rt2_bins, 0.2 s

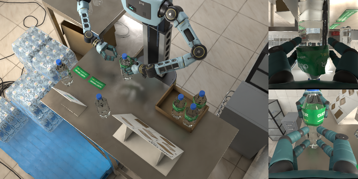R 377 -21 170, 1 97 -26, 100 -1 0, 16, tips 18 -16 131, 19 15 131, -19 16 131, -19 -16 131. L 375 94 162, -1 -86 -50, 100 -1 0, 56, tips 18 39 130, 19 -33 130, -19 -42 131, -19 47 131. Base. Camera 1164 836 1840, -35 -31 -88, -59 80 -5

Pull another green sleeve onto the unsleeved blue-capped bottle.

0 128 128 128 128 128 128 219 128 128 128 128 128 128 128 128 128 128 128 128 128 128 128 128 128 128 83 128 145 129 128 104 130 128 105 130 128 148 129 128 128 128
